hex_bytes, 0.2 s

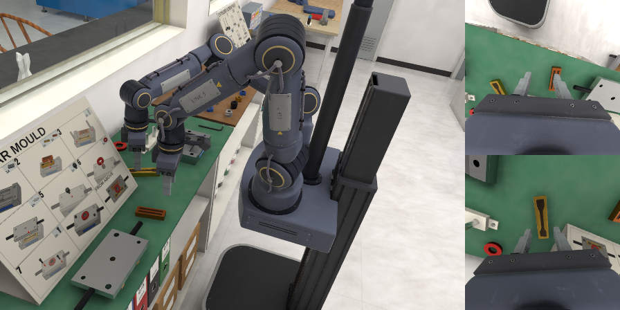R -206 672 898, 0 100 0, 20 0 -98, 46. L -91 638 761, 0 100 0, -8 0 -100, 46. Base. Camera 724, 7 56 82, 99 -13 0

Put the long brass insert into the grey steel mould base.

7F381480B80080080096080080080080080080094D800800800
